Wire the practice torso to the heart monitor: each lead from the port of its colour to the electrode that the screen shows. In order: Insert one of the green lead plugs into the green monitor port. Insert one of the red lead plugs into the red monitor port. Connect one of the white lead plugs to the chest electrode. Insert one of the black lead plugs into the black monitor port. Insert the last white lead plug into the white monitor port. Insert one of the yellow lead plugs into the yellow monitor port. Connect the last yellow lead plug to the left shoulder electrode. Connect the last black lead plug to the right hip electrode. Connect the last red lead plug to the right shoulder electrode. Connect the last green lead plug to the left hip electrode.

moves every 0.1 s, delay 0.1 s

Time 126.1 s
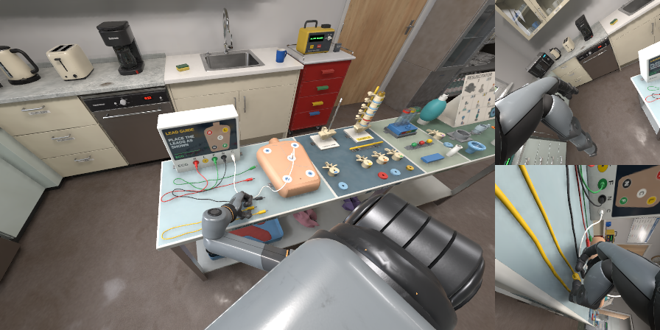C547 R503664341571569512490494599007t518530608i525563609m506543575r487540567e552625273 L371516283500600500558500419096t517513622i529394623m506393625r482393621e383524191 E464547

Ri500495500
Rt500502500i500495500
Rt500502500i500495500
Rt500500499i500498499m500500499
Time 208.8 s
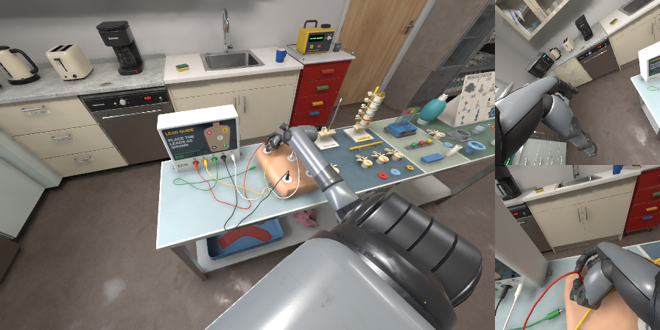C548 R523642411431572494509517598005t517531607i525561608m506544571r487540565e573610301 L371516283500600500558500419096t517513622i529394623m506393625r482393621e383524191 E464547

hold
R499499500t500501500
R502496501
R505493501 L500500500
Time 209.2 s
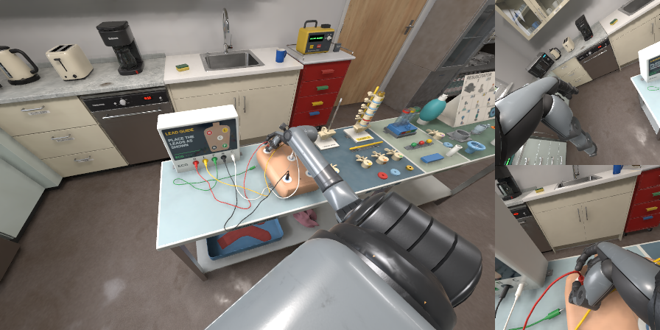C547 R522642411431572494509517598009t517528608i526564609m506544575r487540566e573610301 L371516283500600500558500419096t517513622i529394623m506393625r482393621e383524191 E464547

R507489500500500498500
R506486499501499495500
R503483497504497490500 L500500500
R499481496505496485500
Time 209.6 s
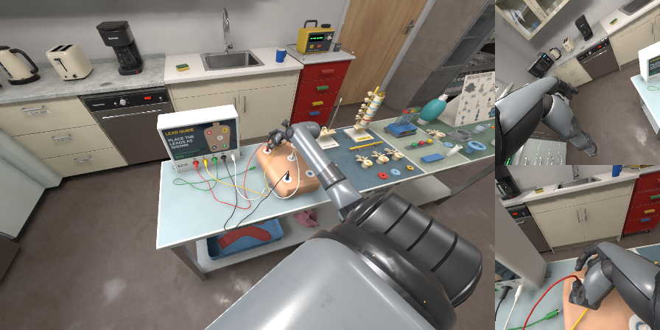C548 R525638411433574494509516598009t517529608i526564609m506544575r487540566e575608302 L371516282500600500558500419096t517513622i529394623m506393625r482393621e383524191 E464547

R496481495506496483500
R495483495506496482500t500502500i500497500
R494488491506495482500t500504500i499495500
R493493488506495482500i499495500
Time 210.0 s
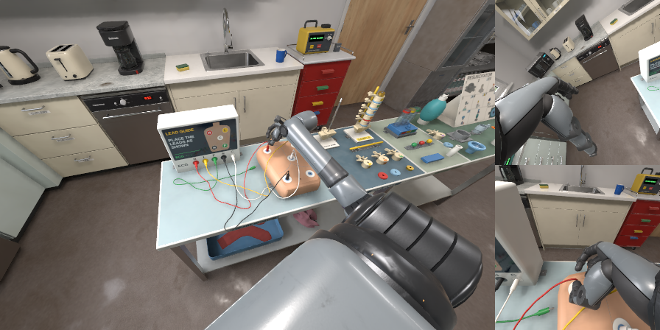C548 R524630409457590498505504600007t517530608i525563609m506544575r487540566e579605303 L371516283500600500558500419096t517513622i529394623m506393625r482393621e383524191 E464547

R492498485506496482500i499494500
R491501484506496482500i499494500
R490502483505495483500t500502500i499494499
R491502483505495483500t500503500i499494499
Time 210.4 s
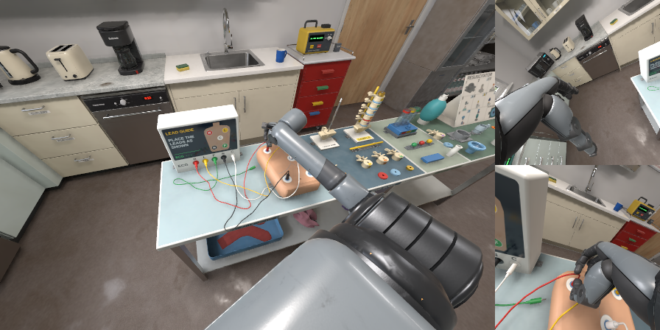C547 R522629404479598504499496600001t517533608i525556609m506544575r487540566e581604303 L371516283500600500558500419096t517513622i529394623m506393625r482393621e383524191 E464547

R491502482506495482500t500504500
R491502482506496482500t500504500
R491502483506496482500t500504500
R491502483506495482500t500505500
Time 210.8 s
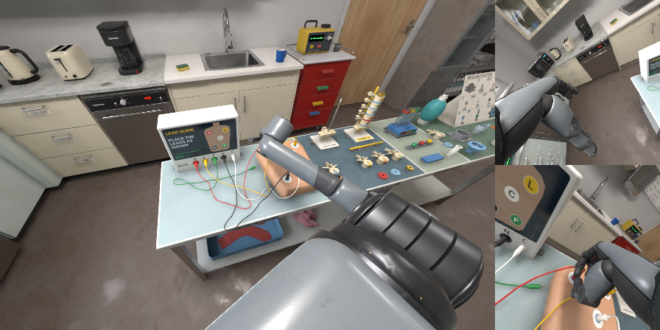C548 R519630396505599512490488599000t517536608i524551609m506544575r487540566e582603303 L371516283500600500558500419096t517513622i529394623m506393625r482393621e383524191 E464547

R491503483505495482500t500505500e500495507
R491503483505496483500t501501499i500498499e499495508
R492507486506496482500t501502498i500497498m500500497r500500498
R493512488506495482500r500500497
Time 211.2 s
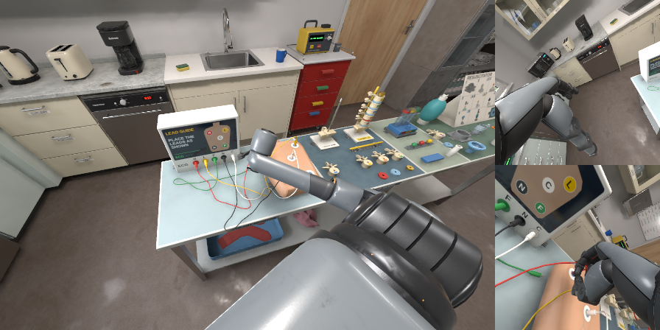C547 R516631390529593522480484597000t517540608i524551609m506544575r487540566e582601305 L371516283500600500558500419096t517513622i529394623m506393625r482393621e383524191 E464547

R494517492505495483500m500500497r500500497
R496522495505496483500i500498499m500500497r500500497
R496524496506496483500m500500497r500501498
R496526496505496485500
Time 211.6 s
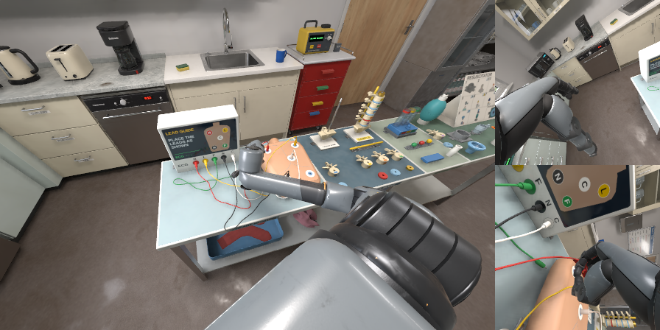C547 R515637386551580532470482594000t517539607i524550608m506544571r487540563e578602308 L371516283500600500558500419096t517513622i529394623m506393625r482393621e383524191 E464547

R498529498503498491500r500501499
R499531499501499496500
R499531501
R498528504t501503498i500496498e492504501
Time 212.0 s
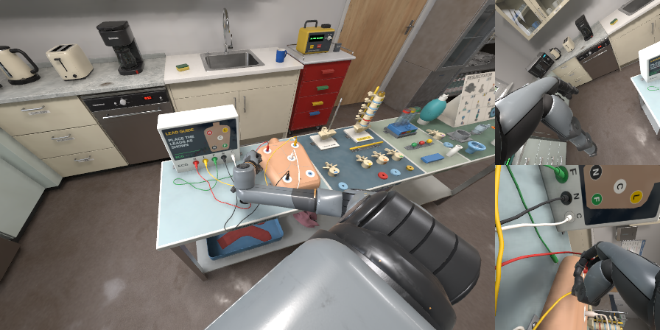C547 R514649385561570538463483591000t517539607i524550608m506544569r487541561e574605308 L371516283500600500558500419096t517513622i529394623m506393625r482393621e383524191 E464547

R494519509t501507497i499493496m500500499
R490509515t501509496i499491495m500500497r500500498
R488503518r500500497
R488502518t502508496m500500497
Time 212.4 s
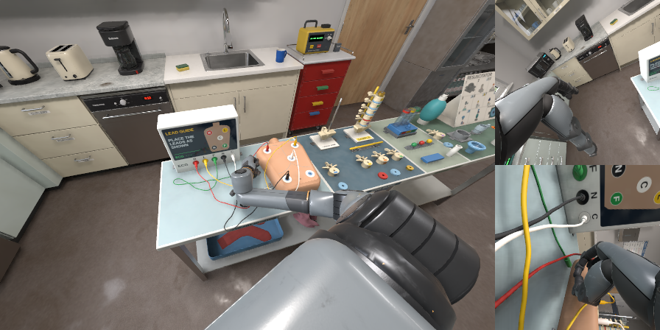C547 R511658389561569538463483591000t517540607i524549608m506544568r487541561e569607309 L371516283500600500558500419096t517513622i529394623m506393625r482393621e383524191 E464547

R490501515m500500497r500501498
R493500511m500501498r500501498
R496499506
Rm500501499
